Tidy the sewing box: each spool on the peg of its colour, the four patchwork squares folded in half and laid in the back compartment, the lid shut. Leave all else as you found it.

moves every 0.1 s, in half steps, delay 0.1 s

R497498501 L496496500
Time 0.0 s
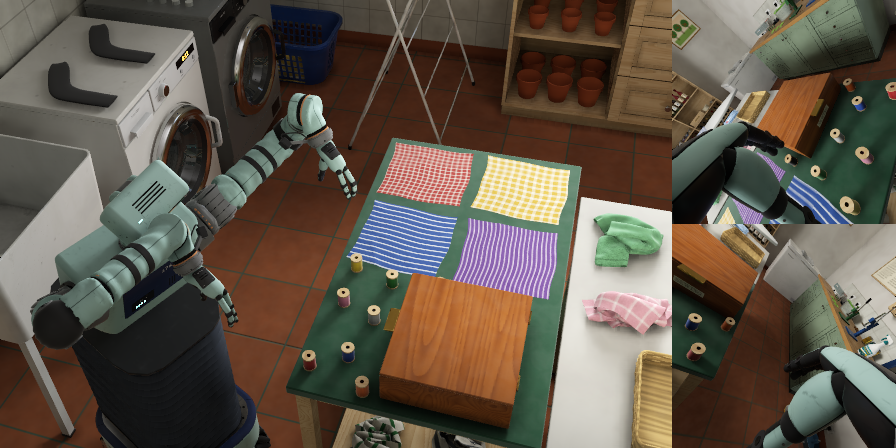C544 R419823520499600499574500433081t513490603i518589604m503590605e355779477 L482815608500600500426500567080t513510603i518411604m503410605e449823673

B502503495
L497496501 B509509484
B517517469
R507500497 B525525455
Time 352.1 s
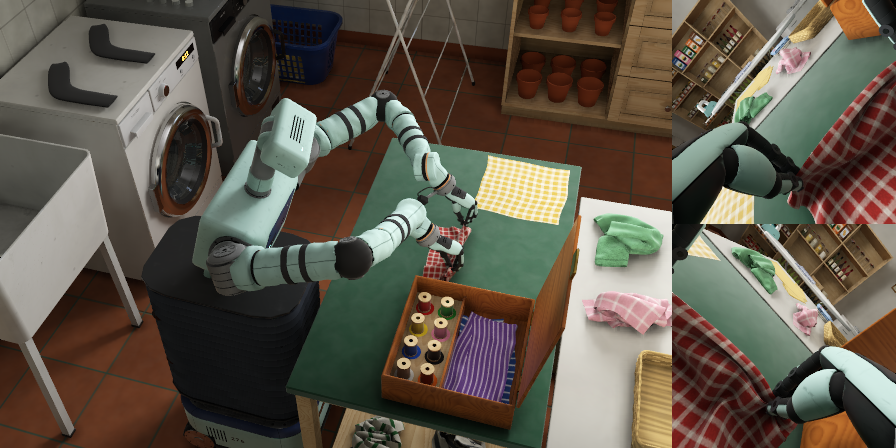C544 R557878595512599496595488471000t512533605i517542605m505540606e491811544 L570878637511599497405512530000t514468606i518458606m505459606e514832715

R533524487500500493500 L535524488499500495500
R533522487500500493500 L533520487498500492500
R529518490499500495500 L529516490
R516510493 L516508493
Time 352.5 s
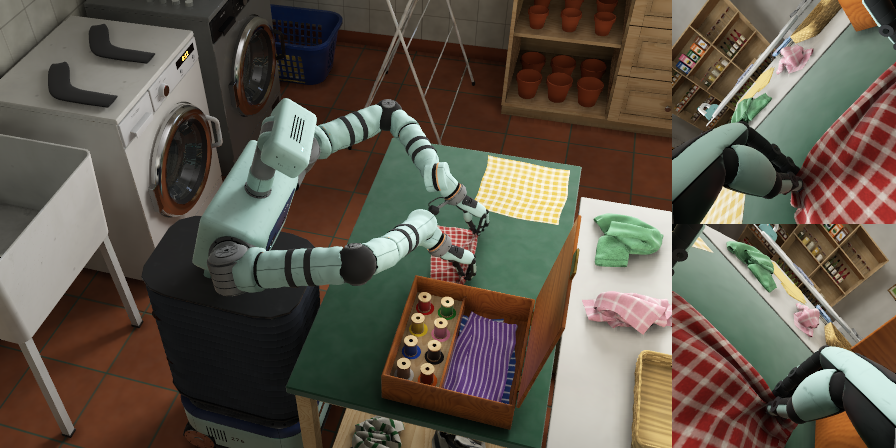C544 R565884593515599495594484471000t512533605i517542605m505540606e493817545 L578884634515599495406516530000t514468606i518458606m505459606e517837712

R502500497499500497500 L502500497499500497500
hold
hold
hold
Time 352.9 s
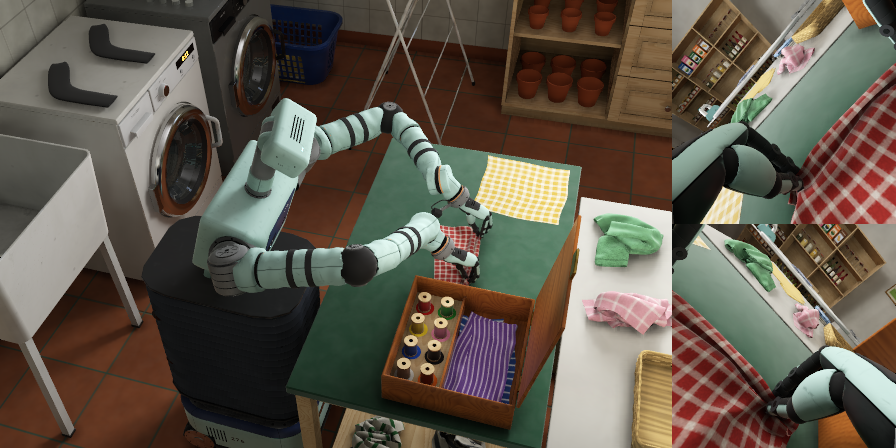C544 R567885592516599495594483471000t512533605i517542605m505540606e493819546 L580885634516599495406517530000t514468606i518458606m505459606e518839710

hold
R498498499 L499496497
R499498497 L499496497
hold
hold
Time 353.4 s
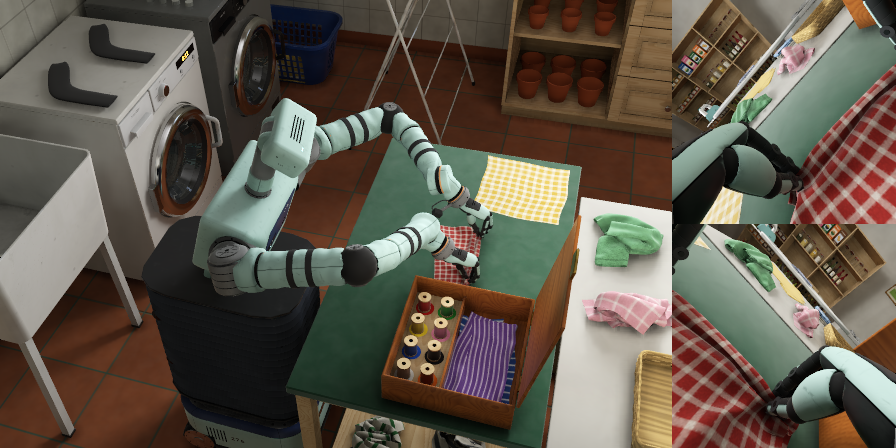C544 R567885592516599495594483471000t512533605i517542605m505540606e493819546 L580885633516599495406517530000t514468606i518458606m505459606e518839710

hold
R502498497499500497500 L502498497499500497500
R505500496 L507500497499500495500
R505502496499500497500 L507500497
R504500498 L505500496
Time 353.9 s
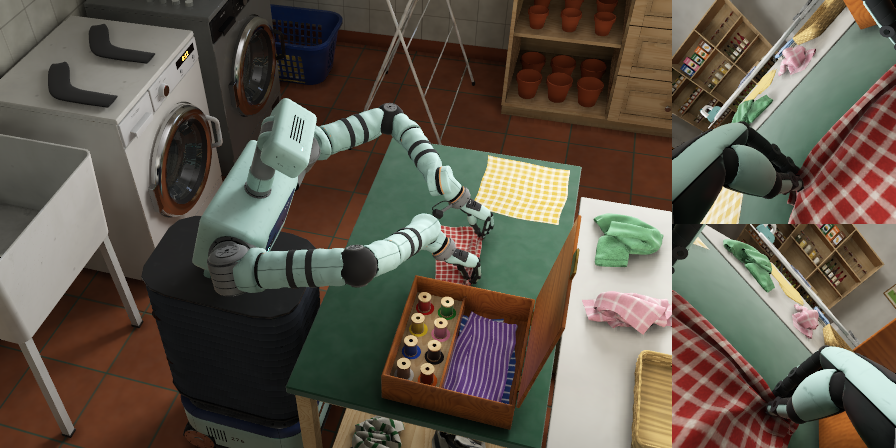C544 R568885592517598494594482471000t512533605i517542605m505540606e493820546 L581885633518598494406519530000t514468606i518458605m505459606e518839710

R501498498
hold
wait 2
R501496498t503520492i500488495m499494496 L501496498t501479492i498512495m499506497
R502494497t502508497i501499499m499503499 L501494498t500492496i499501498m499497498
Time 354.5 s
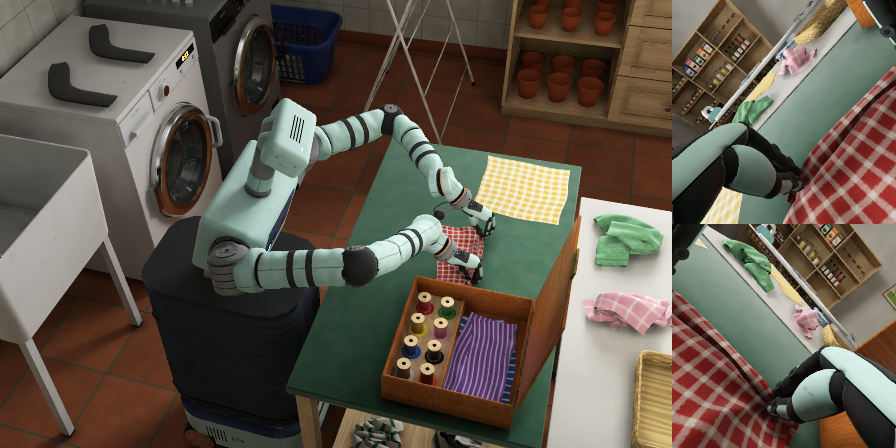C544 R569886592518598494594481471000t512533605i517542605m505540606e493820546 L582886633518598494406519530000t514468606i518458605m505459606e518840709

R502492497t501495499i500512501m499512500 L502490497t499504498i499490500m499488500
R505486496t500491499i500513500m500512499 L504486498t499508499i500486501m499487500
R505480496t500488500i499513500m500513500 L504480498t499511499i499486499m499487500
R502476497t500492500i499506499m500507500 L502476497t500507501i500493500m499494500
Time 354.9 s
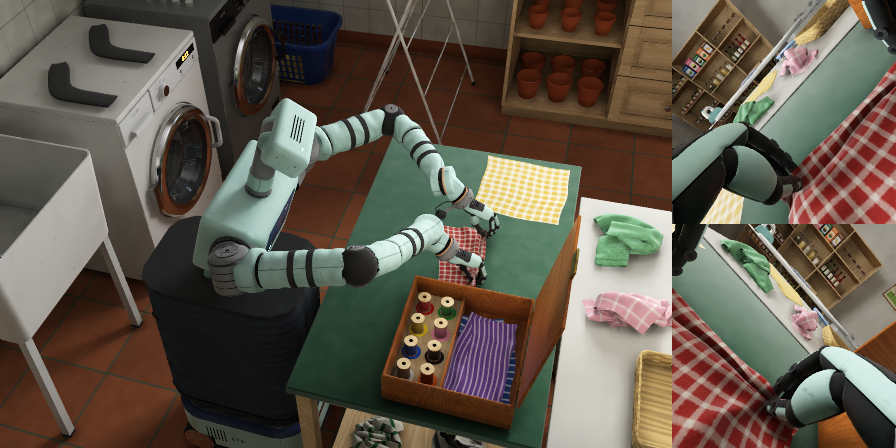C544 R570884591518598494594481471006t513530604i518550606m503549605e493820547 L583884632518598494406519530006t513470604i518451605m504450605e519840709

R499474497t500497500i499502500 L501472498t500503500i500498499m500498500e504484493
R496470500 L497468501i500501500
R486462503501500505500 L487462502501500505500
R475458506503500511500 L474458505503500511500
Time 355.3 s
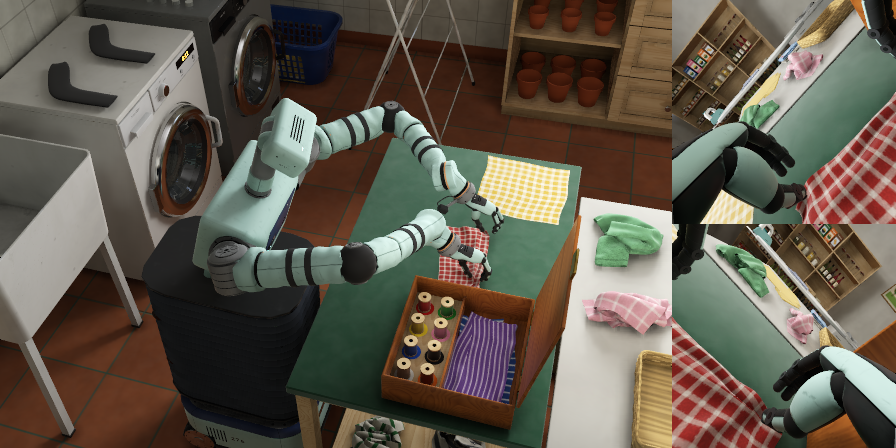C544 R571879591518598494594481471020t513523604i517556605m503556605e493817546 L584879632519598494406519530020t513477604i518444605m503444605e519836709

R459452510505500512500m500499500 L459452510505500512500
R444448516505500512500 L445448514505500515500
R433450518503500514500 L433450518505500515500
R427456522503500514500 L425454521505500512500
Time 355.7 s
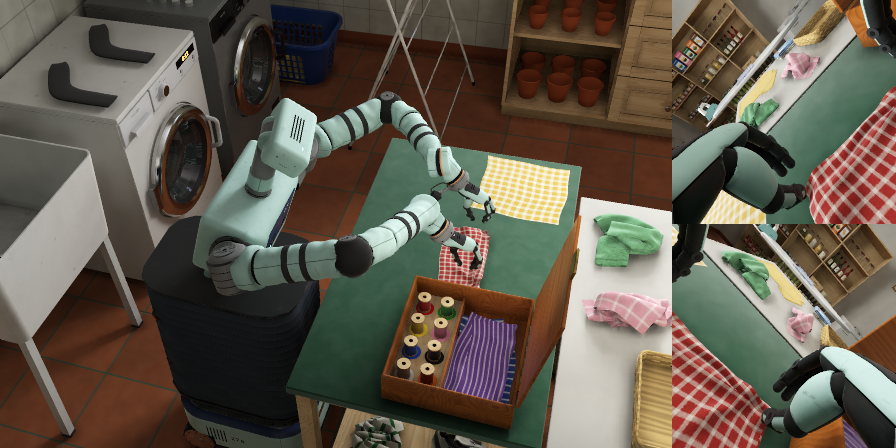C544 R562870593510599497595490471020t513523604i517556606m503555605e490808544 L575870635509600497405510530019t513477604i518445605m504444605e517829711

R427462522505500512500e487474490 L425462521505500512500e487484511
R430470519503500511500 L430472519503500511500e477474523
R441480516 L441480516
R452482514 L452482514501500503500
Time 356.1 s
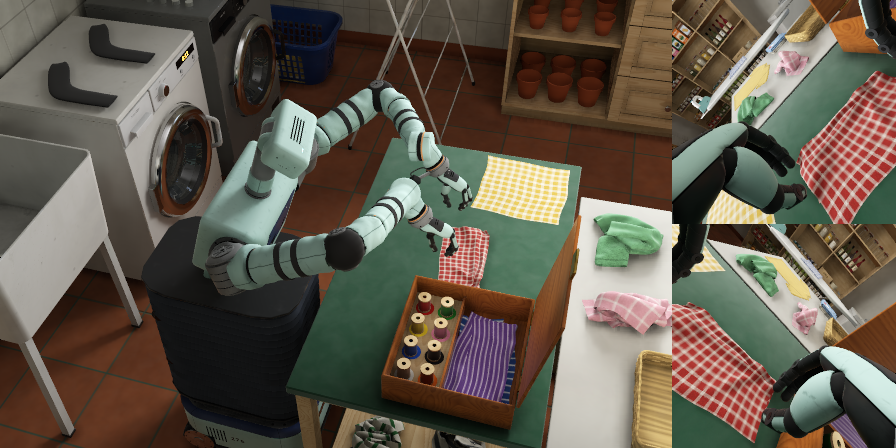C544 R547862598501600500596499471019t513523604i517556606m503555605e486801542 L559862640502600499405502530019t513477604i518445605m504444605e511822718

R471492506 L472490509
R490496501
L499498497
hold
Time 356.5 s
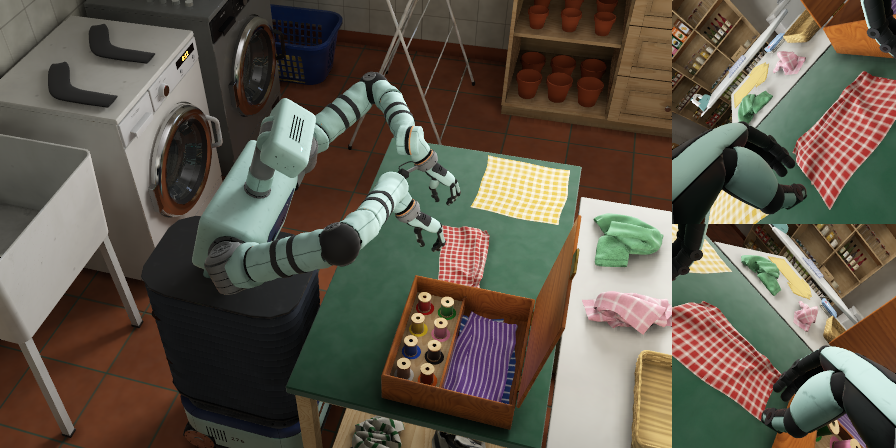C544 R540860600501600500596499471019t513523604i517556606m503555605e485798542 L553860642501600500405501530019t513477604i518445605m504444605e508820721

R499494495t500502500i500498500m500499500
R504484474t500504499i500496499
R510478452t500501500i500498500
R513476435
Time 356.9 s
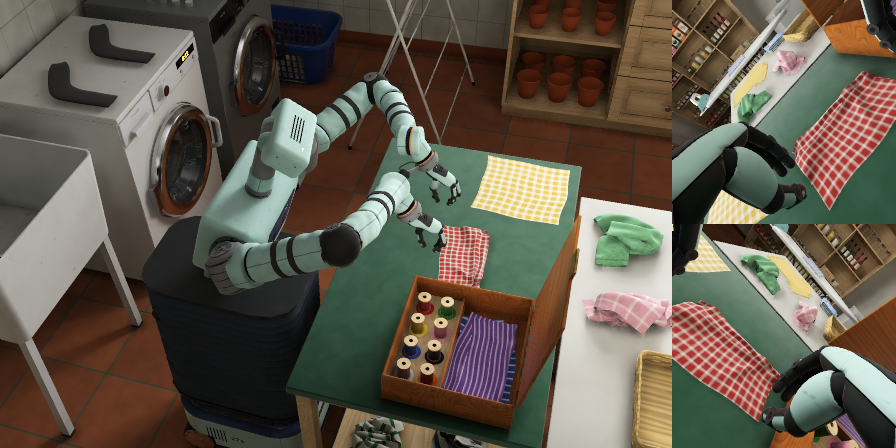C544 R541859598500600500596500471017t513525604i517554605m503554605e484797540 L553860642500600500405500530019t513477604i518445605m504444605e508820720

R514476429
R515478428
R516482426500502500500
R515490420
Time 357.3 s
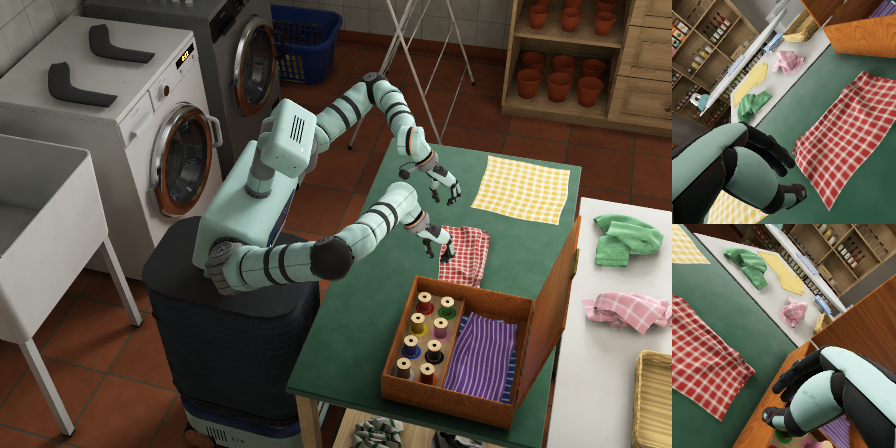C544 R545855583500600500596500471016t513525604i517553606m503554605e479796529 L553860641500600500405500530019t513477604i518445605m504444605e508820720

R513496415
R514498413
R514498410
R513500408
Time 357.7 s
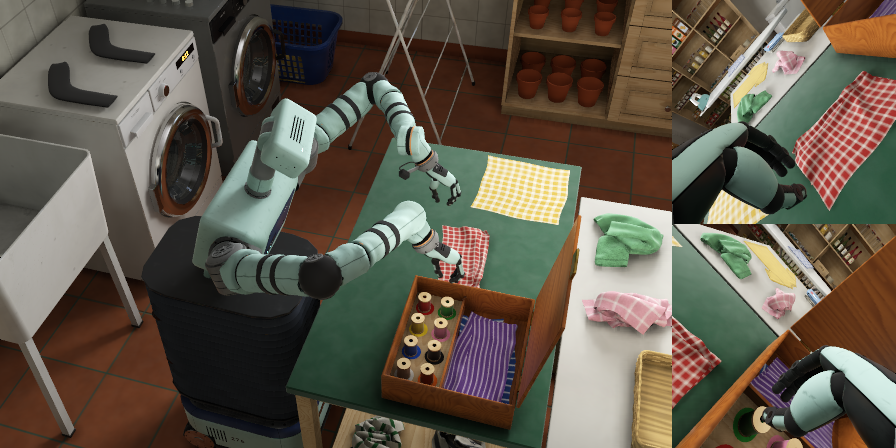C544 R549854565500600500595500470016t513525604i517553606m503554605e474798518 L553860642500600500405500530019t513477604i518445605m504444605e508820720

R513500408
R513500408
R515500409
R515502411
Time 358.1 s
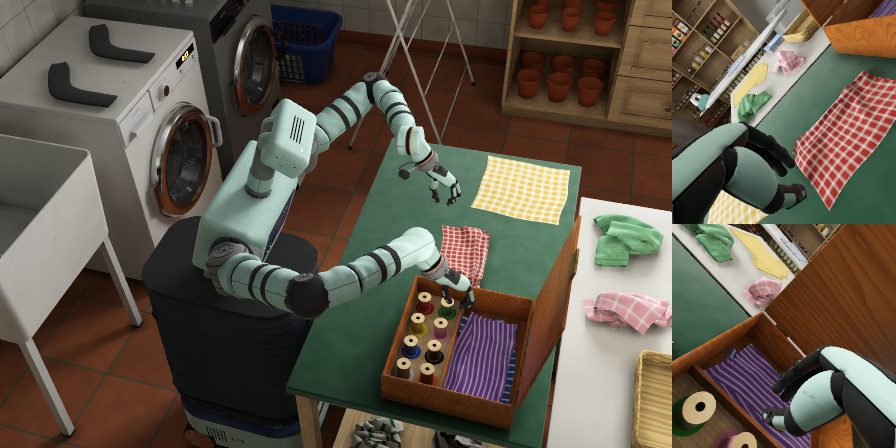C544 R552854544500600500595500470016t513525604i517553606m503554605e468802509 L553860642500600500405500530019t513477604i518445605m504444605e508820721

R517502412
R520508412
R522514413
R521522417
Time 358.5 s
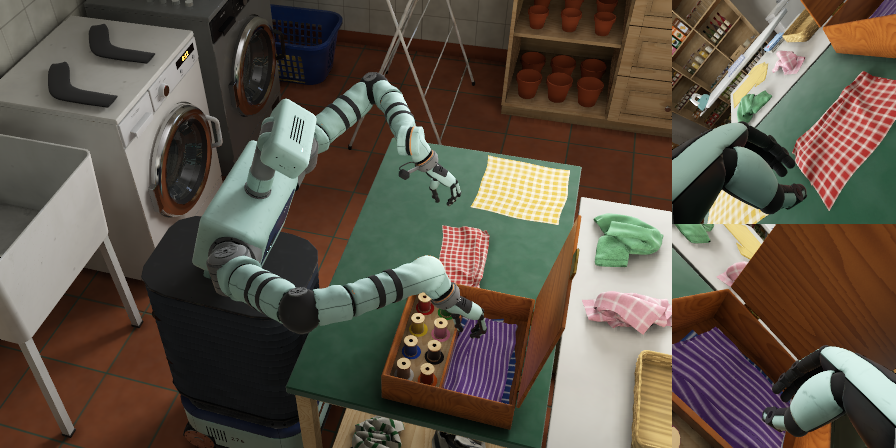C544 R557856524500600500595500470016t513525604i517553606m503554605e465806503 L553860641500600500405500530019t513477604i518445605m504444605e508820721

R521528426
R518534443
R515540460
R509548473
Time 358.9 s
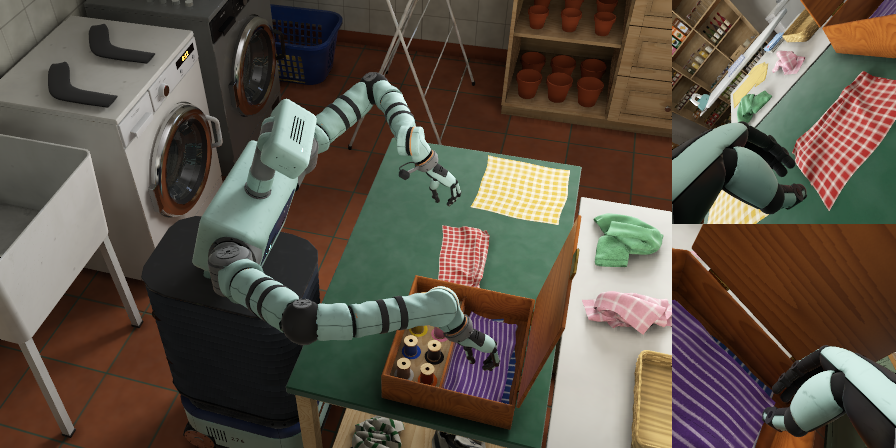C544 R562863508500600501595500470016t513525604i517553606m503554605e466813502 L553860641500600500405500530019t513477604i518445605m504444605e508820720

R507552481
R503532490
R498508499
R496498502
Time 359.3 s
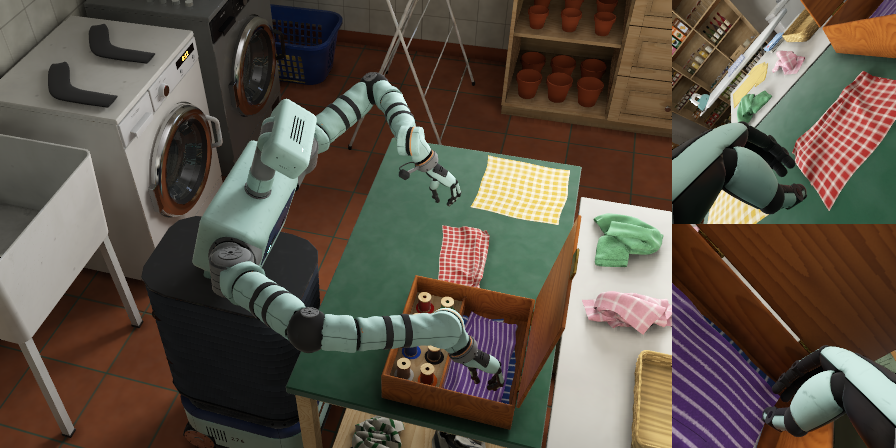C544 R564873503500600500595500470016t513525604i517553606m503554605e468819501 L553860641500600500405500530019t513477604i518445605m504444605e508820721

hold
hold
hold
R493508500499500497500t500502500i500499500m500499500
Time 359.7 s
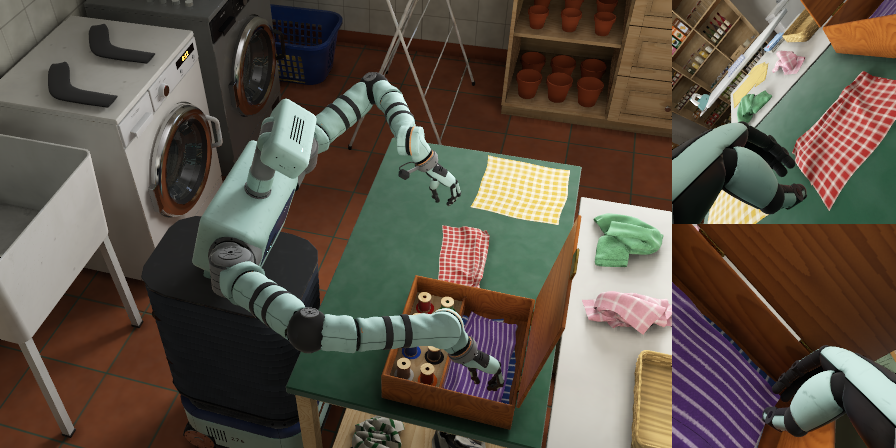C544 R564873503500600500595500470016t513525604i517553606m503554605e468819501 L553860641500600500405500530019t513477604i518445605m504444605e508820721

R486518501499498495500t500505499i500496499
R480524502t500501500i500497500m500498500
R477526503t500503499i500497499
R479524504t501509498i500494498m500496499
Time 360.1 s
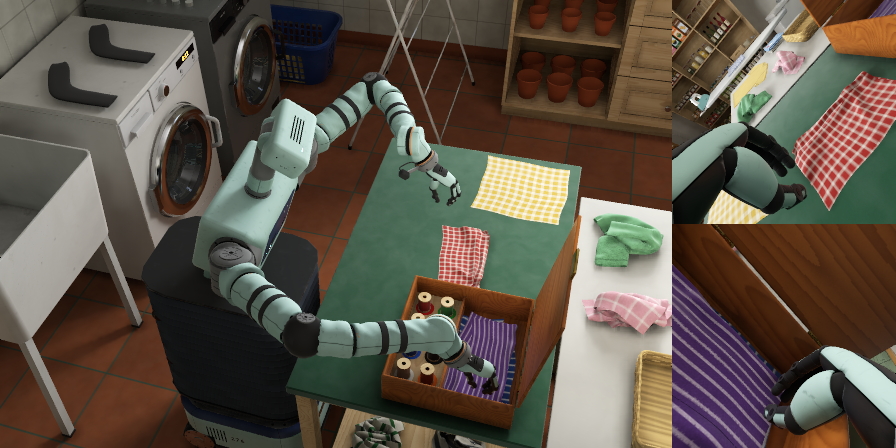C544 R561878503503600499596497471012t513527604i517550605m503552605e465820499 L553860641500600500405500530019t513477604i518445605m504444605e508820721

R484522504t501500500i500499500m500499500
R488516500t501505499i500496499m500498499
R493510500t499496501i500504501m500500501
R496504502
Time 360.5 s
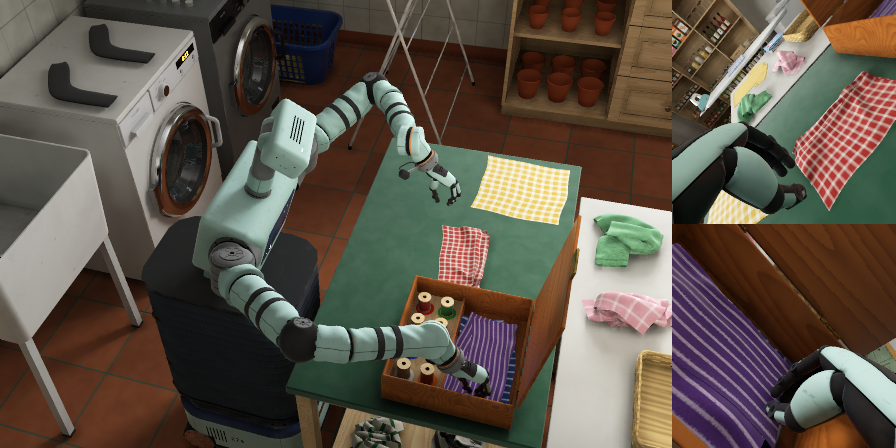C544 R559883504502600499596497471005t514531603i517547604m503550605e463822497 L553860641500600500405500530019t513477604i518445605m504444605e508820720

R497500501
Rt500498501
hold
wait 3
R498496503
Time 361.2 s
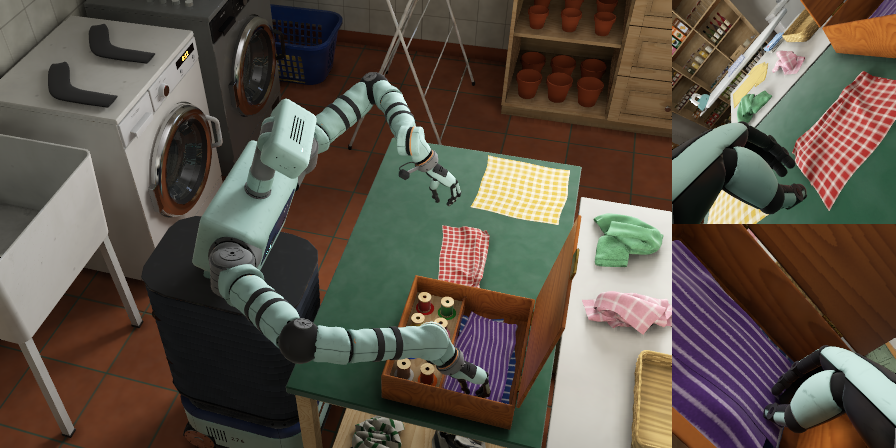C544 R559883504502600500596498471010t513528605i517551605m503550606e463822497 L553860641500600500405500530019t513477604i518445605m504444605e508820720

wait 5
R497498501
hold
R497498501
hold
R497498501
hold
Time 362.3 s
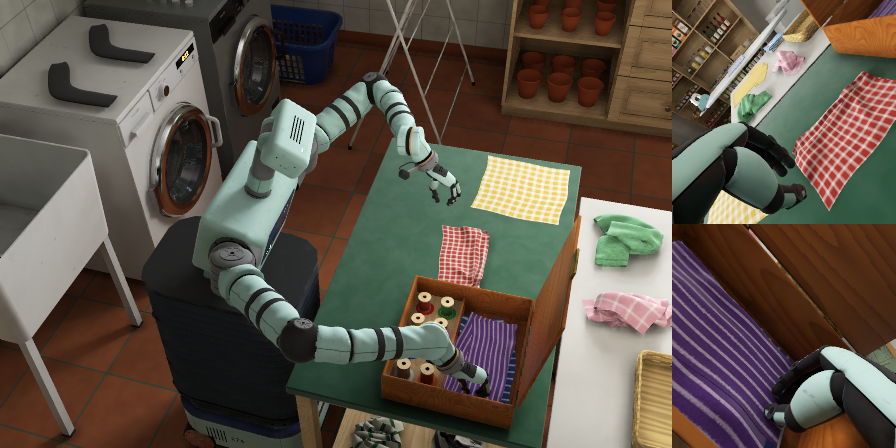C544 R559884504502600500596498471010t513528605i517551605m503550606e463822497 L553860641500600500405500530019t513477604i518445605m504444605e508820720

R497498501
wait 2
Rm500500499
hold
Rm500501499
R497498501m500501500
hold
R495498501m500500501
R492498502
R491496504
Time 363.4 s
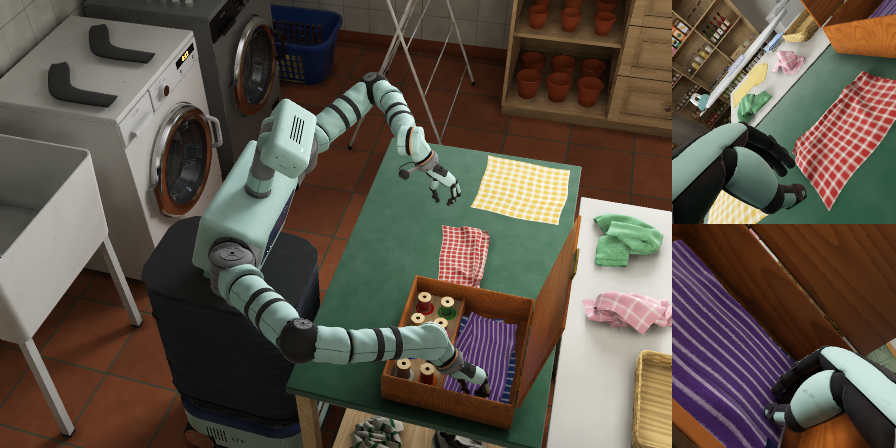C544 R558884504502600499596498471010t513528604i517551605m503551605e463822497 L553860641500600500405500530019t513477604i518445605m504444605e508820720

R489496503
R489498503
R489498503
R489498503
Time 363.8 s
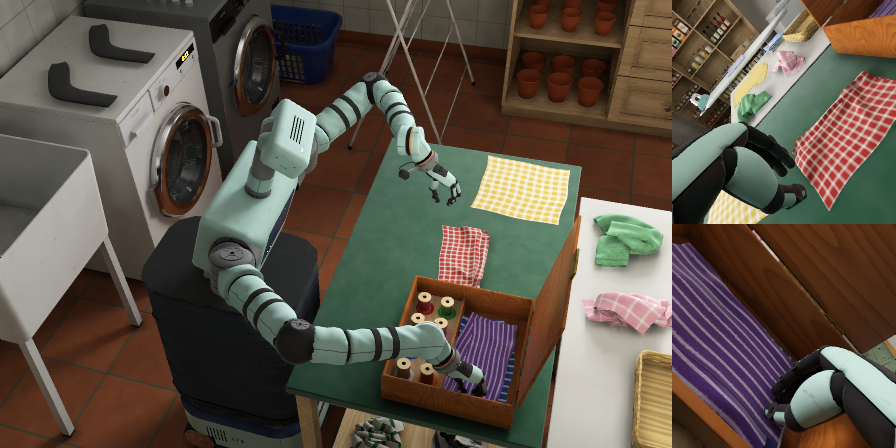C544 R556884505503600499596497471010t513528604i517551605m503551606e462822496 L553860641500600500405500530019t513477604i518445605m504444605e508820720

R489498503
R491498504t499499500
R493498503m501499499
hold
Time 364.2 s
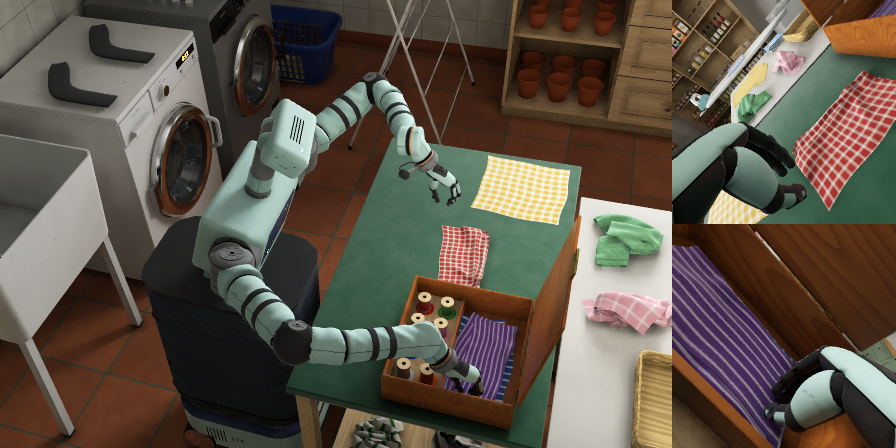C544 R555884505503600499596497471010t513528604i517551605m503551605e461821495 L553860641500600500405500530019t513477604i518445605m504444605e508820720

hold
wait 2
R499472502498500499500t500494500i500504500m499505500
R501448503499500497500t500493500
R500434507t500495500
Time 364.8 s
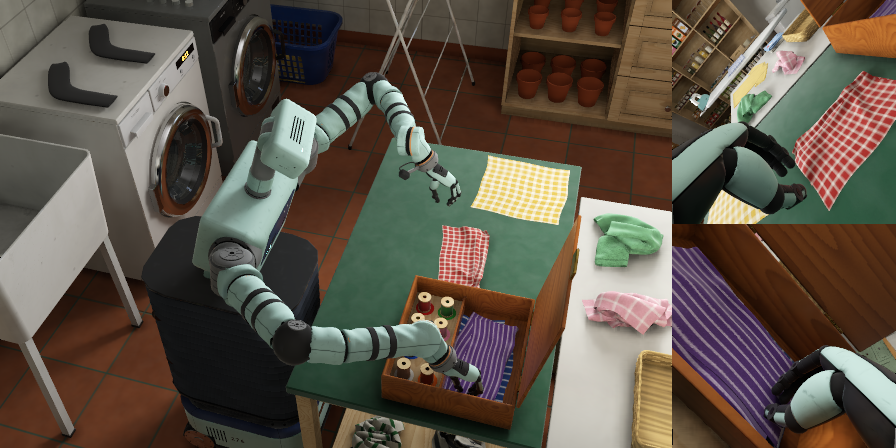C544 R555882505503600499596497471011t512527604i517551605m504551605e460820495 L553860641500600500405500530019t513477604i518445605m504444605e508820720

R499428513t500499500m500502501
R499428521
R503434527
R503448534498502499500
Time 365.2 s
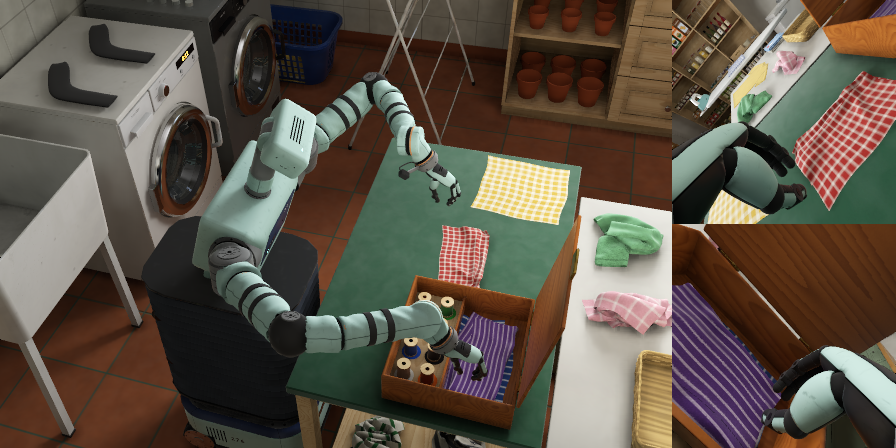C544 R555867508504600499596496471020t512523604i517555605m503555605e459814496 L553860641500600500405500530019t513477604i518445605m504444605e508820720

R503462541
R501472557
R498478571499500497500
R498480582
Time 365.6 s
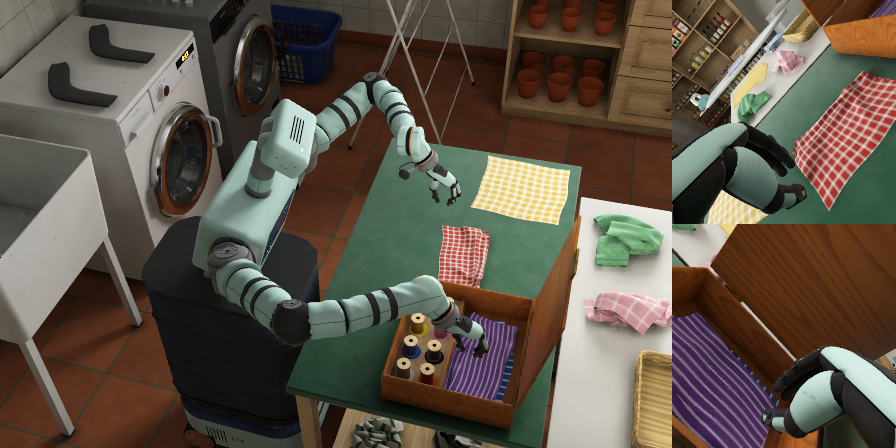C544 R556858518504600498595496470019t512523604i517555605m503555605e462809500 L553860641500600500405500530019t513477604i518445605m504444605e508820720

R497482591
R496486593499498497500
R494490592
R494494589499500497500
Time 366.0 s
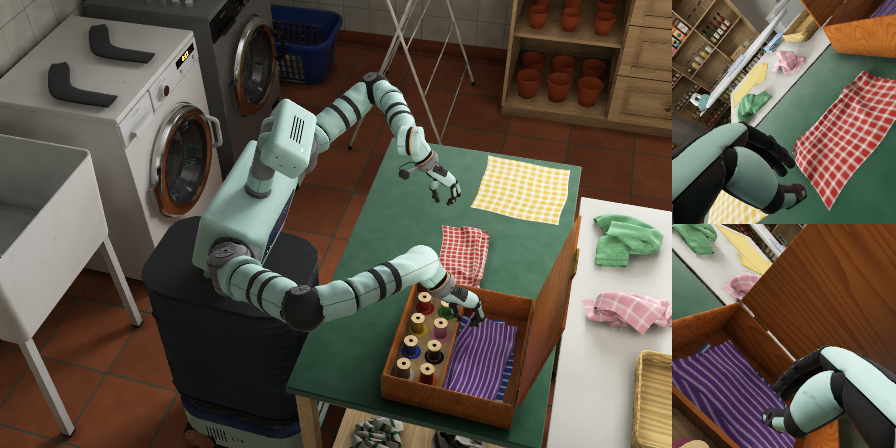C544 R556855537506600498595493471019t512523604i517555605m503555605e467805506 L553860641500600500405500530019t513477604i518445605m504444605e508820720

R494498589
R493500591502500497500
R491502590500500496500
R489504589
